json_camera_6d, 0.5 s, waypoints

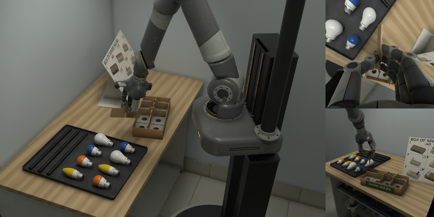R -146 -1 1768, -26 71 65, -22 -70 68, 0, tips 0 -11 175, 30 9 177, 0 10 178, -30 10 177. Base. Camera 1160, 3 -83 -56
{"arm": {"position": [-0.146, -0.001, 1.768], "rotation": [-0.940, -0.035, -0.339, -0.218, -0.701, 0.679], "gripper": 0.000, "thumb": [0.000, -0.011, 0.175], "index": [0.030, 0.009, 0.177], "middle": [0.000, 0.010, 0.178], "ring": [-0.030, 0.010, 0.177]}, "base": [0.000, 0.000, 0.000]}

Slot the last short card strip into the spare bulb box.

{"arm": {"position": [-0.039, -0.022, 1.841], "rotation": [-0.982, -0.183, 0.041, 0.157, -0.687, 0.709], "gripper": 0.000, "thumb": [0.000, 0.008, 0.166], "index": [0.030, -0.002, 0.173], "middle": [0.000, 0.000, 0.174], "ring": [-0.030, 0.001, 0.174]}, "base": [0.000, 0.000, 0.000]}
